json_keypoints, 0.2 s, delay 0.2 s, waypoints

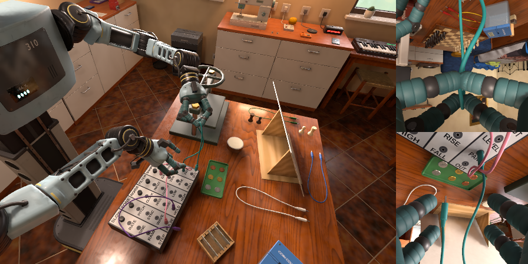R 498 44 942, 51 40 -76, -60 80 2, 48, tips 18 -32 131, 19 33 131, -19 32 131, -19 -32 131. L 555 98 1085, 44 -74 -51, 86 51 0, 0, tips 19 3 110, 19 -7 110, -19 -7 129, -19 7 129. Base. Camera 658 -338 1520, -16 67 -72, 96 28 5
{"right": {"points": [437.2, -4.3, 1033.8, 518.9, 16.5, 941.8, 477.8, 71.1, 943.1], "thumb": [18.4, -32.0, 131.2], "index": [18.6, 32.5, 130.7], "middle": [-18.6, 31.6, 131.0], "ring": [-18.6, -32.0, 130.9]}, "left": {"points": [502.1, 186.9, 1145.3, 563.6, 103.0, 1084.7, 546.4, 92.7, 1084.7], "thumb": [18.6, 3.4, 110.1], "index": [18.6, -6.7, 110.0], "middle": [-18.6, -6.6, 129.2], "ring": [-18.6, 6.9, 129.2]}, "base": [0.0, 0.0, 0.000]}

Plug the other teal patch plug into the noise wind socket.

{"right": {"points": [467.8, -17.1, 1018.6, 551.7, -6.2, 926.9, 516.3, 52.3, 927.0], "thumb": [18.4, -32.4, 130.8], "index": [18.6, 32.3, 130.6], "middle": [-18.6, 31.8, 131.0], "ring": [-18.6, -32.3, 131.0]}, "left": {"points": [503.9, 187.6, 1144.4, 565.5, 103.9, 1083.6, 548.4, 93.6, 1083.6], "thumb": [18.6, -11.2, 97.0], "index": [18.6, 15.0, 87.0], "middle": [-18.6, -2.8, 127.7], "ring": [-18.6, 2.8, 127.6]}, "base": [-0.1, -0.1, 0.000]}
